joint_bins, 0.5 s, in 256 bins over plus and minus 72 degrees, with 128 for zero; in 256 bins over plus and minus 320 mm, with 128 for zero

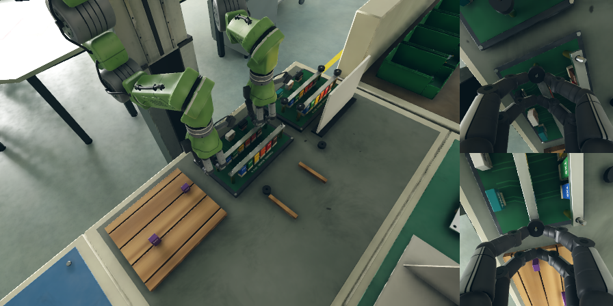R joints -4 -19 18 117 112 156 128, 348 -186 930, 0 -1 -100, 98 -20 0, 16, tips 18 -16 146, 18 16 146, -18 5 142, -18 -5 142. L joints -32 -27 45 92 56 -142 -118, 345 31 930, 0 0 -100, 90 -43 0, 17, tips 18 16 147, 18 -17 147, -18 -4 143, -18 7 143. Torso joints 823. Base. Camera 661 -378 1492, -43 37 -82, 73 68 -7

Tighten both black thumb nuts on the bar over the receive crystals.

128 128 128 128 128 128 128 1 128 128 128 128 128 128 128 128 128 128 128 128 128 127 132 125 128 128 141 46 128 134 129 127 121 130 128 125 129 128 132 129 128 128 128 128
